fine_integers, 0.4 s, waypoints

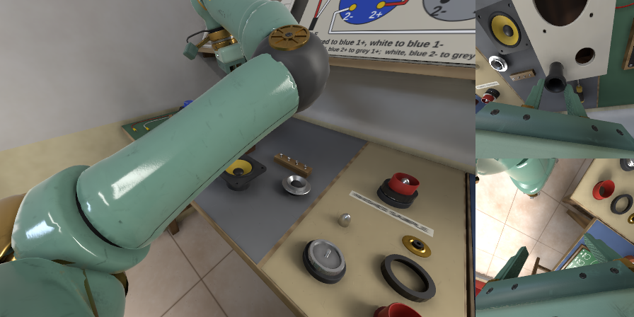R 408 -191 171, 0 0 -100, 66 75 0, 110. L 588 443 179, 23 -11 -97, 43 90 0, 39. Base. Head 50 35. Camera 272 68 316, 52 63 -58, 77 -64 0
40819,-19062,17060,-11113,-29382,-11,11000,58763,44290,17946,6334,28153,-782,3947,0,0,0,8763,6121

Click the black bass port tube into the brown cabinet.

40846,-19019,16954,-11113,-29380,-11,11000,58745,44228,14731,6337,28189,-828,0,1,1,1,8763,6121
